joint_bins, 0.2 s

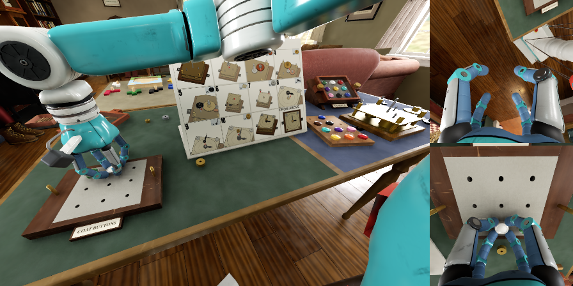R joints 72 14 -73 71 71 -83 47, 463 -1 31, 0 0 -100, 92 39 0, 21, tips 0 -16 123, 17 0 123, 0 19 123, -18 0 123. L joints 83 85 -55 116 -69 103 -36, 375 333 335, 0 0 -100, 0 -100 0, 61, tips 0 37 123, 37 0 123, 0 -37 123, -37 0 123. Torso joints 443. Base. Head -37 37. Camera 146 -52 270, 64 -48 -60, -60 -80 0

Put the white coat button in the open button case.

128 129 129 129 128 127 128 57 128 125 128 131 128 128 128 131 128 125 128 128 128 128 128 128 128 128 128 126 128 128 128 128 128 128 128 128 128 128 128 128 128 128 128 128 128 128
